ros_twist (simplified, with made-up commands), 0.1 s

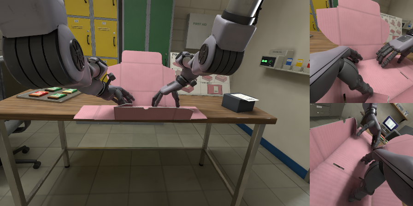R 460 -130 815, 2 3 -100, 5 100 3, 96, tips 15 -12 123, 26 105 124, 5 106 125, -16 107 121, -40 102 103. L 431 45 840, 1 -71 -71, -100 5 -7, 89, tips 15 5 125, 25 -99 126, 5 -99 126, -15 -99 121, -39 -97 106. Base. Camera -268 18 1097, 94 -12 -33, -10 -99 6

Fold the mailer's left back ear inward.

right_twist: {linear: {x: 0.000, y: 0.000, z: 0.000}, angular: {x: 0.00, y: 0.00, z: 0.00}}
right_gripper: {position: 0.088}
right_thumb: {thumb_x: 0.000, thumb_y: 0.000, thumb_z: 0.000}
right_index: {index_x: 0.000, index_y: 0.000, index_z: 0.000}
right_middle: {middle_x: 0.000, middle_y: 0.000, middle_z: 0.000}
right_ring: {ring_x: 0.000, ring_y: 0.000, ring_z: 0.000}
right_little: {little_x: 0.000, little_y: 0.000, little_z: 0.000}
left_twist: {linear: {x: 0.000, y: 0.013, z: -0.005}, angular: {x: 0.00, y: 0.00, z: 0.00}}
left_gripper: {position: 0.091}
left_thumb: {thumb_x: -0.004, thumb_y: 0.014, thumb_z: 0.001}
left_index: {index_x: 0.000, index_y: 0.000, index_z: 0.000}
left_middle: {middle_x: 0.000, middle_y: 0.000, middle_z: 0.000}
left_ring: {ring_x: 0.000, ring_y: 0.000, ring_z: 0.000}
left_little: {little_x: 0.000, little_y: 0.000, little_z: 0.000}
cmd_vel: {linear: {x: 0.000, y: 0.000}, angular: {z: 0.00}}
